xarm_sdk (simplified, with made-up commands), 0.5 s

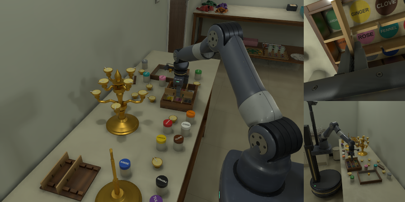R 427 -457 70, 1 0 -100, 0 -100 0, 4. Base. Camera 263 566 729, 24 -79 -57, -96 -29 0
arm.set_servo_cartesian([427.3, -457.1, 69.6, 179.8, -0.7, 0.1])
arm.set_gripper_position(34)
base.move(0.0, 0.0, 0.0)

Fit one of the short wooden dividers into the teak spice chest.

arm.set_servo_cartesian([426.7, -460.0, 67.8, 179.9, -0.3, 0.1])
arm.set_gripper_position(3)
base.move(-0.1, -0.1, 0.0)
